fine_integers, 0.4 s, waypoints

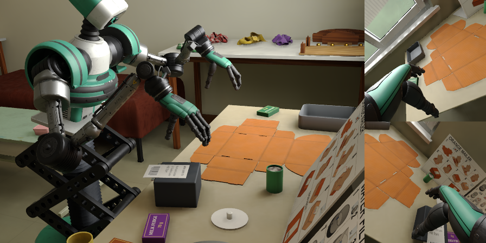R 538 -257 872, 0 0 -100, 100 0 0, 96, tips 15 -12 123, 21 106 124, 4 106 125, -13 107 122, -28 104 102. L 521 210 895, 0 0 -100, -100 0 0, 96, tips 15 12 123, 21 -106 124, 4 -106 125, -12 -107 122, -28 -104 102. Base. Camera 908 -1274 1311, -33 88 -34, 94 33 -6
53753,-25740,87216,22215,22212,1,9600,1492,-1202,12307,2112,10562,12425,394,10631,12533,-1256,10666,12164,-2816,10434,10224,52077,21045,89510,-22219,22201,0,9600,1511,1201,12308,2108,-10568,12423,402,-10621,12530,-1250,-10690,12154,-2810,-10439,10220,0,0,0

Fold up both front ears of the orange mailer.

53823,-25698,87196,22214,22216,-13,9600,1492,-1200,12307,2113,10562,12425,393,10631,12533,-1256,10666,12164,-2816,10434,10224,52139,21072,89481,-22223,22213,0,9600,1511,1201,12308,2108,-10568,12423,402,-10621,12529,-1250,-10690,12154,-2810,-10439,10220,5887,3562,-485
